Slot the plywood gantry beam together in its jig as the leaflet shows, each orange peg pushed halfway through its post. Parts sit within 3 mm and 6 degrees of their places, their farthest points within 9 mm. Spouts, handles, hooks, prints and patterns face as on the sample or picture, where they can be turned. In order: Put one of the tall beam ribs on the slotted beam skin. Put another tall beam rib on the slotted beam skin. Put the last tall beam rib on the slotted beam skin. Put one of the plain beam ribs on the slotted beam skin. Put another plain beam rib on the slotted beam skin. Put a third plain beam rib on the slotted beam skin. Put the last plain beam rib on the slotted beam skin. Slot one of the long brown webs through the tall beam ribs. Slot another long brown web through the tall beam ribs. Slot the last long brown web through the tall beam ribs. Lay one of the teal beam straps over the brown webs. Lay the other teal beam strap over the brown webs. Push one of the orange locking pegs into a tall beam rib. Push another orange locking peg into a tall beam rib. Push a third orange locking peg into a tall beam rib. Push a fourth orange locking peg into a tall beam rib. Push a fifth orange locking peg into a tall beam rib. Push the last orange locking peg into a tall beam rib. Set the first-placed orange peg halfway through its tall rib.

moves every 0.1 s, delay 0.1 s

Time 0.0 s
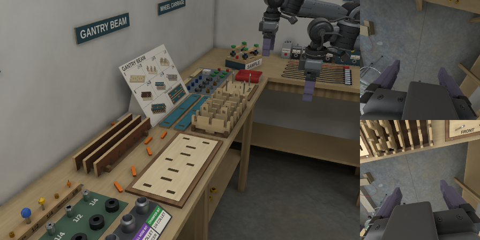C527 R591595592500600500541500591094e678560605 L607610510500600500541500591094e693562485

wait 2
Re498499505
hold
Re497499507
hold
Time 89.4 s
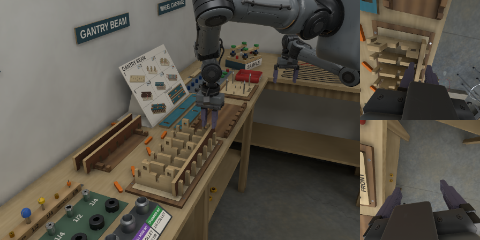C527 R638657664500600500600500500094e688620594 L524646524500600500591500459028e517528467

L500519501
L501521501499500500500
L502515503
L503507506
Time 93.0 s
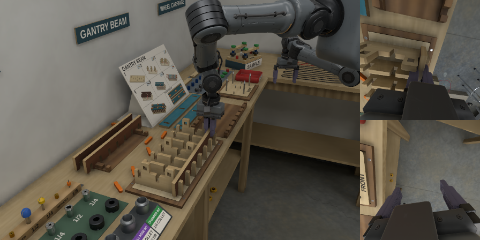C527 R637657664500600500600500500094e688620594 L525657526500600499591500458012e514540471

hold
hold
L499509498499500500500
L499509499500500500500
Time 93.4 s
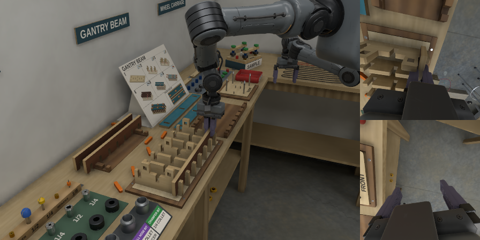C527 R637657664500600500600500500094e688620594 L525657526499600497591500459012e514542471

L499509499501500500500
L499509499501500500500
L499509500501500500500
hold
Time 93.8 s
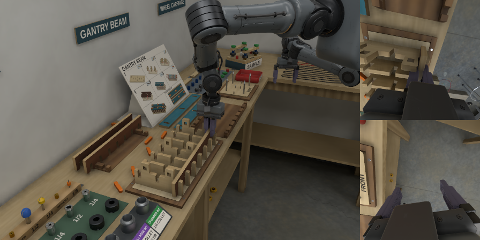C527 R637657664500600500600500500094e688620594 L525657526500600499591500458012e514540471

L499509499498500501500
L499509499495500502500
hold
L499509498496500502500
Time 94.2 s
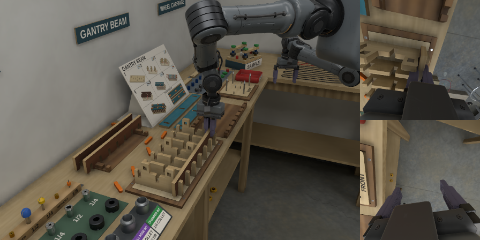C527 R637657664500600500600500500094e688620594 L525657526499600497591500459012e514543471

hold
hold
hold
L499510499
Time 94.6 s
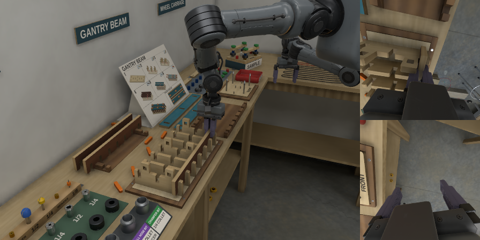C527 R637657664500600500600500500094e688620594 L525658526498600496591500459012e514544472

L500516500498500501500
L501520501497500501500
L502524501
L501517500
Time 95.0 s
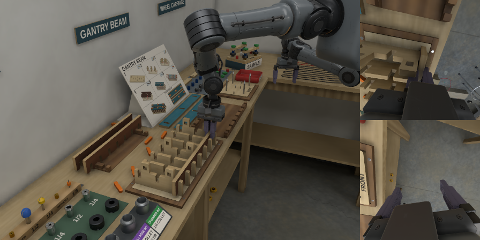C527 R637657664500600500600500500094e688620594 L525662527497600494591500459012e513546472

L501507500500500500500
L500505500
L500502500
hold
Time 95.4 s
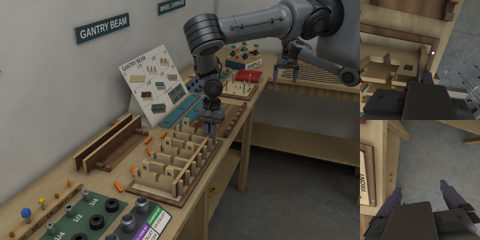C527 R637657664500600500600500500094e688620594 L525663527498600494591500459012e513549473

hold
L500502501499500501516
hold
hold
L500502501
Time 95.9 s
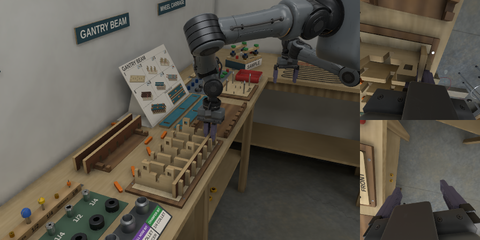C527 R637657664500600500600500500094e688620594 L525663527497600494591500459023e513549473

hold
hold
L500492500
L500481500
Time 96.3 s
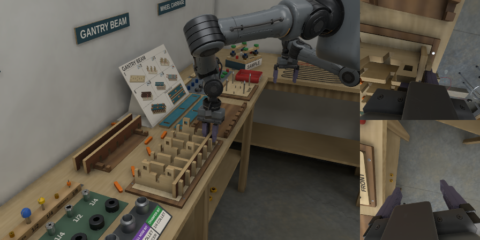C527 R638657664500600500600500500094e688620594 L525663527497600493591500459028e513550474

L500467501
L499458500
L500464499
L500476500
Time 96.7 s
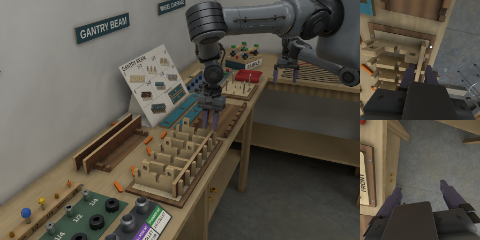C527 R637657664500600500600500500094e688620594 L525646527496600493591501459028e514538471

L500489500
hold
hold
hold
B498502496
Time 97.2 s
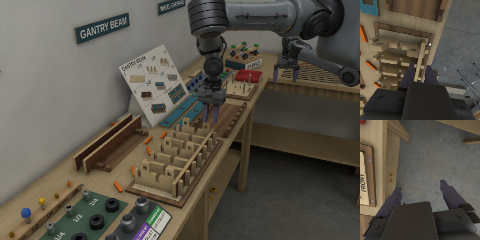C527 R638657664500600500600500500094e688620594 L525644527497600493591500459028e515537470

B491509483
L500500499 B483518465
B475527450
B471532441
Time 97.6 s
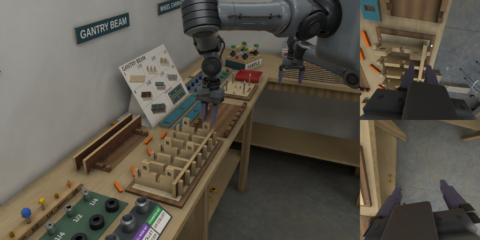C527 R645657658500600500600500493094e690620587 L523644529496600493588500452028e510537472

B470534438
B473531443
B478525454
B484515469
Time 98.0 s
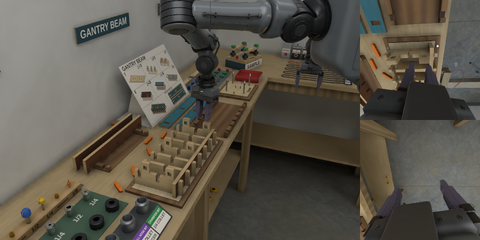C527 R661657639500600500597500475094e693620562 L518644534495600494578500437028e496537481

hold
hold
hold
hold
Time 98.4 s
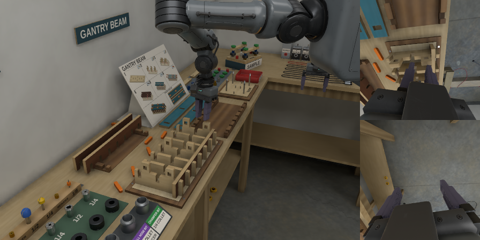C527 R665657636500600500596500472094e694620554 L518644536495600494576500434028e492537485

hold
hold
hold
hold
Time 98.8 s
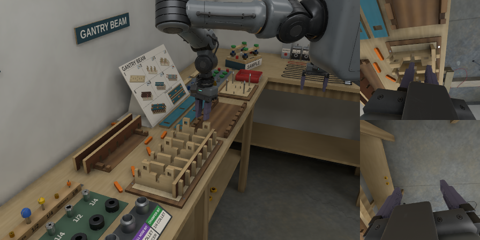C527 R665657636500600500596500472094e694620554 L518644536495600494576500435028e492537485

hold
L492500500500499500500
L481500500500498500500
L465500500501497499500
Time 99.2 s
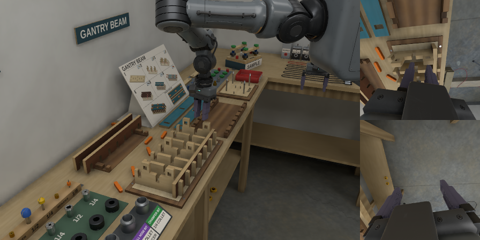C527 R665657636500600500596500472094e694620554 L516644536495600494576500435028e492536484

L451501499501495499500
L442500499502494499500
L439500500502494499500
L437500500501494500500
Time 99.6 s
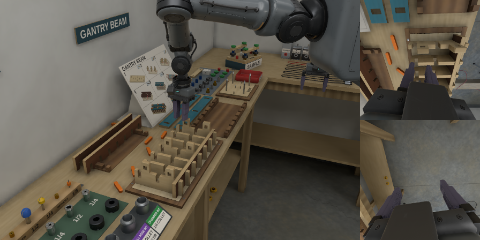C527 R665657636500600500596500472094e694620554 L493644536497600496581500441028e494529481

L437501499501494500500
L437501499502494499500
L437500499502494499500
L436500500501493500500
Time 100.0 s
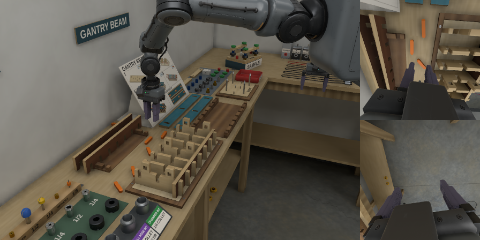C527 R665657636500600500596500472094e694620554 L466644535499600498586500449028e493530482

L438501501501494500500
L449506500501495500500
L460512499501495500500
L471516499
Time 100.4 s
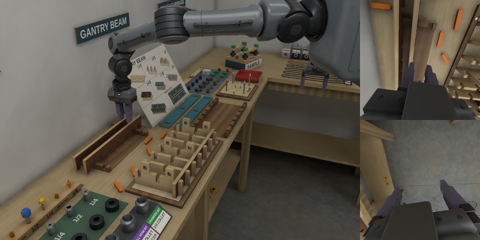C527 R665657636500600500596500472094e694620554 L441645535500600500590500456028e491546488

L486517500e502523518
L495515501
L498509501500499501500
hold
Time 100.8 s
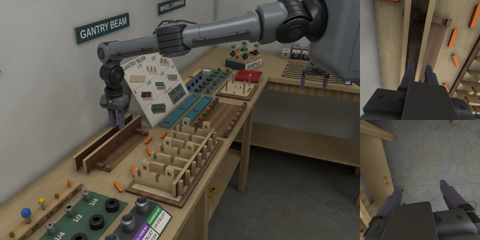C527 R665657636500600500596500472094e694620554 L435652535500600500591500458028e492558496

hold
hold
hold
L500505500
L500511500
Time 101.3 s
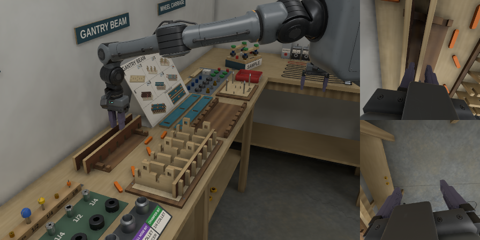C527 R665657636500600500596500472094e694620554 L435653535500600500591500459028e492558496

L501519500499500500500
L501524500
L501521501
L501514500
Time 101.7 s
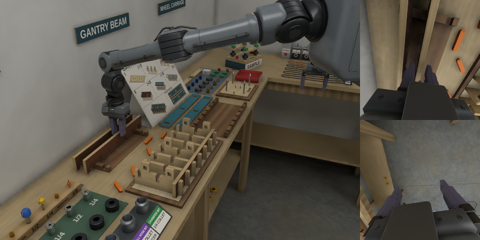C527 R665657636500600500596500472094e694620554 L436662535500600500591500459028e493564501

L500506500
L499502500
hold
L500500500500500500472
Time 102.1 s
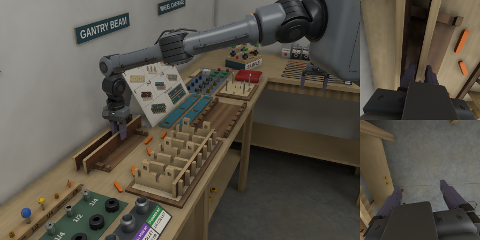C527 R665657636500600500596500472094e694620554 L435664535500600499591500459028e494566502

hold
hold
hold
hold
hold
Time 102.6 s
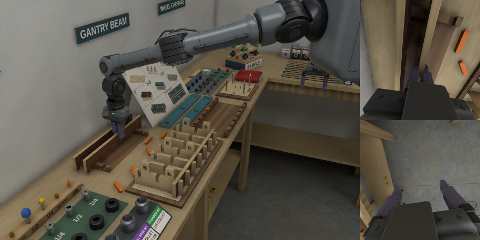C527 R665657636500600500596500472094e694620554 L435664535500600500591500459011e494566502

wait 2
L500493500
L501484500
L503470498
L508461495
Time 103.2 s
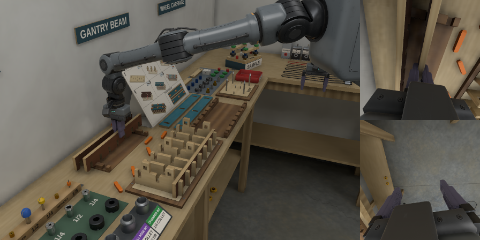C527 R665657636500600500596500472094e694620554 L436661535500600500591500459011e493563500

L517466490
L528477487
L537484485
L544486481
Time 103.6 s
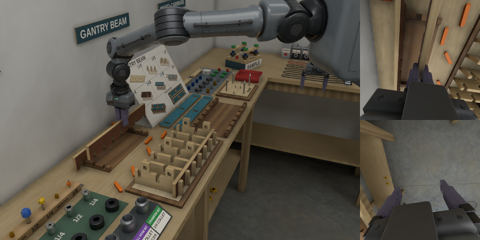C527 R665657636500600500596500472094e694620554 L443647532499600499591501459011e491543487

L549488477
L552489475
L552489475
L552488476e517469478
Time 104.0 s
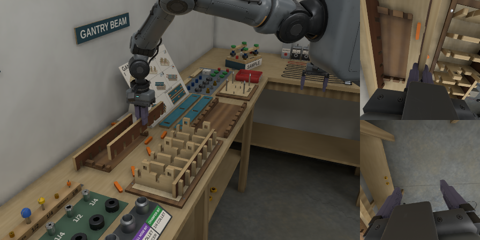C527 R665657636500600500596500472094e694620554 L467641521499600499591500459011e498516476

L551489476
L550491477
L546496479
L535510484
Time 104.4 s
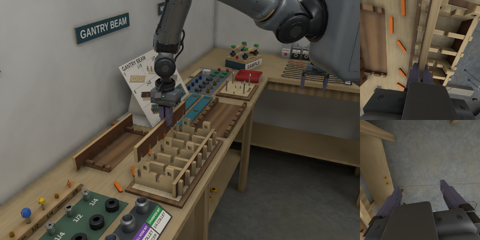C527 R665657636500600500596500472094e694621554 L487637512499600500591500459011e504507470

L523522489
L512522495
L503515498
L500508500
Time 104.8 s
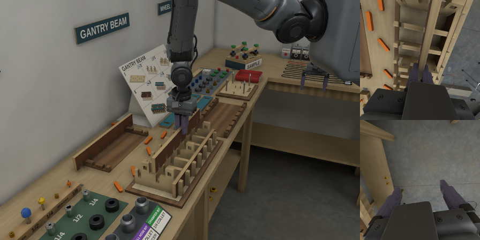C527 R665657636500600500596500472094e694621554 L498644507500600500591500459011e503509470

hold
L500500500
hold
hold
L499503500
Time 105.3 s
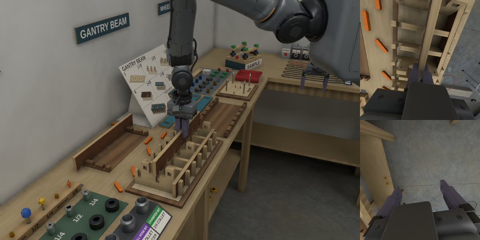C527 R665657636500600500596500472094e694621554 L498646507500600500591500459011e502511470

L498507500
L499511500
L500514500
L500513500
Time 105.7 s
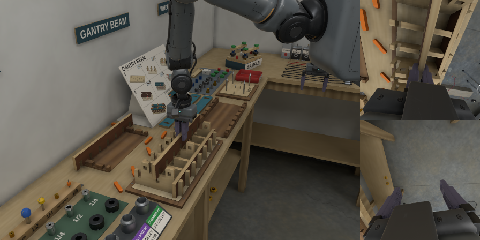C527 R665657636500600500596500472094e694621554 L498650507500600500591500459011e501513471

L500510500
L500507501
L500504501
hold
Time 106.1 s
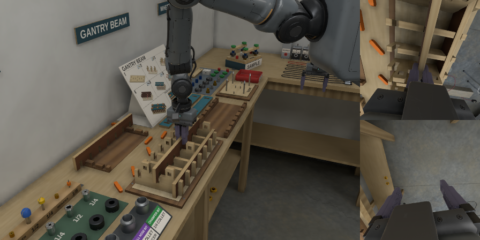C527 R665657636500600500596500472094e694620554 L498653507500600499591500459011e499517473

hold
L500507501
L500511501
L500509502501497500500
L499505501501496500500
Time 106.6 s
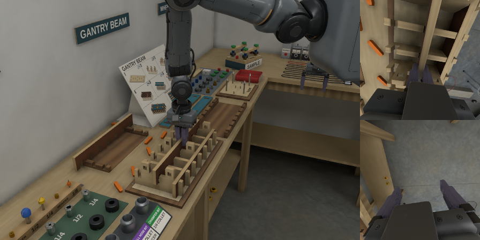C527 R665657636500600500596500472094e694621554 L498655507500600499591500459011e498519473

L500503501500501500500
L500503500500505500500
L500504500500504500500
L500503501501500500500
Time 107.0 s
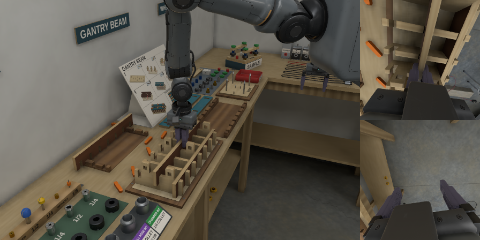C527 R665657636500600500596500472094e694621554 L498657507500600499591500458011e498520474

L499504500
L499505500
L499505500
L499505500
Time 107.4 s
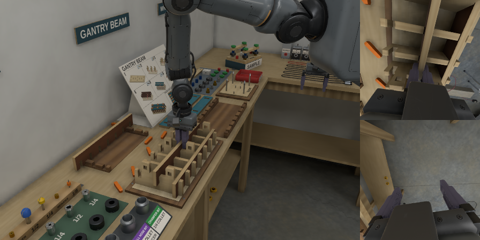C527 R665657636500600500596500472094e694621554 L498658507499600498591500458011e497521474

L499504499501500499500
L499503499
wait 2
L499500499503500499500
L499497499504500498500
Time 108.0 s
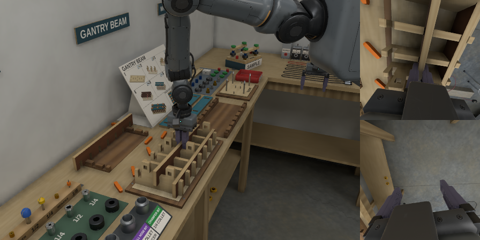C527 R665657636500600500596500472094e694620554 L498659507500600498591499459011e497522475

L499494499505500498500
L499492499505500498500
hold
hold
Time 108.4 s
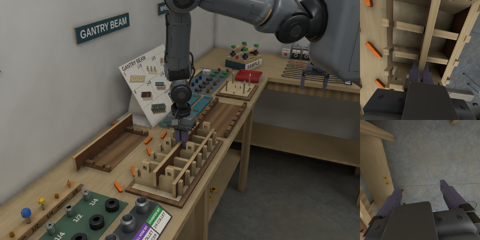C527 R665657636500600500596500472094e694621554 L498657507502600504591500459011e498518473

L500501500
L500503500
L500505500
L500507500
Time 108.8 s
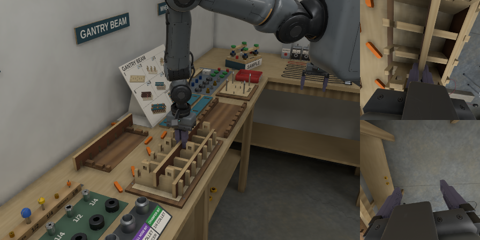C527 R665657636500600500596500472094e694620554 L498657507502600503591500459011e498519473

L500506500501501499500
hold
hold
L499501499501500500500
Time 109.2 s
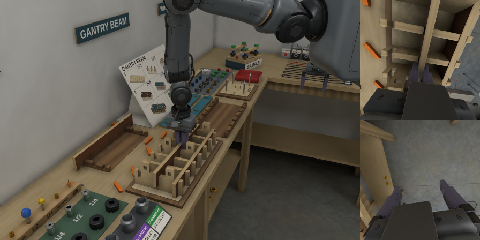C527 R665657636500600500596500472094e694621554 L498659507502600503591500458011e497521474

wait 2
L500505499
L500510499502500499500
L500512499503500499500
L501511499501500500500
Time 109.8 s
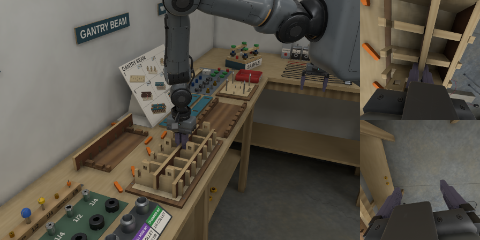C527 R665657636500600500596500472094e694621554 L498662507503600506591500459012e497523474

L501508499
hold
L500503500
L500501500
